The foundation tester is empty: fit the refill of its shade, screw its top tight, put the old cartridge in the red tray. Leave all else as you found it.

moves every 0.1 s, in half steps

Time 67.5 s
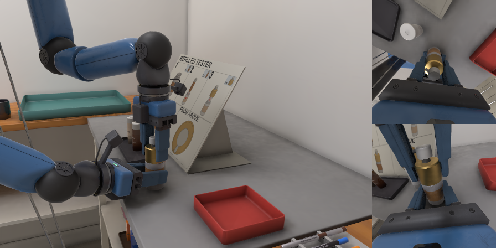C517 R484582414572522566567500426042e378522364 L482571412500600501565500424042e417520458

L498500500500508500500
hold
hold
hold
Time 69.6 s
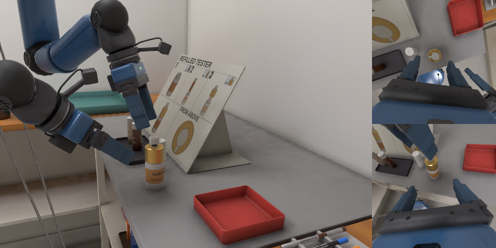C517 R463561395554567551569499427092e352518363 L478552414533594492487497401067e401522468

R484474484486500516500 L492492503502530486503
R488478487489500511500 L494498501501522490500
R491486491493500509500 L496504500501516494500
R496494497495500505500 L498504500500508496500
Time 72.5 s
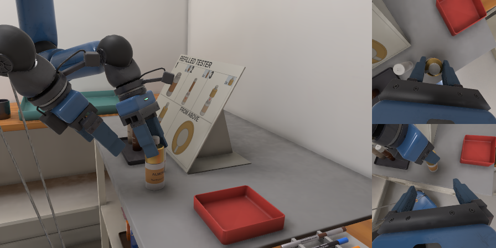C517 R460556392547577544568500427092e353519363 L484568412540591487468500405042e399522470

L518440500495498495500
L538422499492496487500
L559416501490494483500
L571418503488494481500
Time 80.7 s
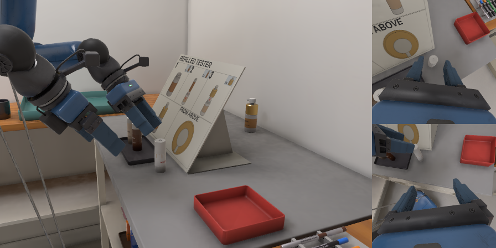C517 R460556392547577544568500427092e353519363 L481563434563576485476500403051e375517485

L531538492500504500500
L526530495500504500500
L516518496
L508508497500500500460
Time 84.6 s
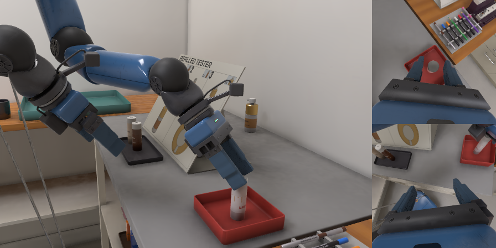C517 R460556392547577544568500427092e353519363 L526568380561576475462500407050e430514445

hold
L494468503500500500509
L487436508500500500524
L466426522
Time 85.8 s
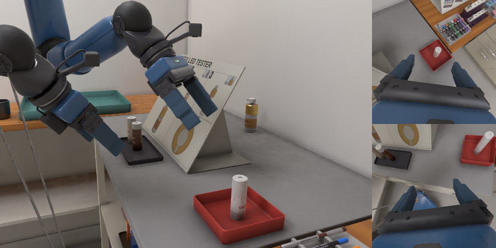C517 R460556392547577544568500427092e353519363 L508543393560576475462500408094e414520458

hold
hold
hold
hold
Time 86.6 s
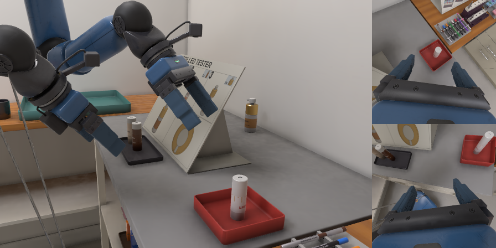C517 R460556392547577544568500427092e353519363 L508543393560576475462500407094e414520457

hold
hold
hold
hold
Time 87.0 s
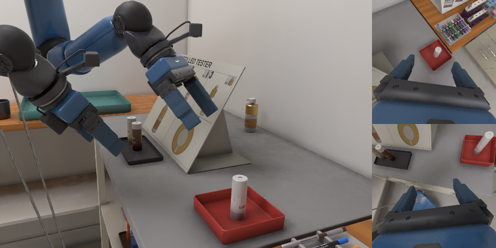C517 R460556392547577544568500427092e353519363 L508543393560576475462500407094e414520457

done
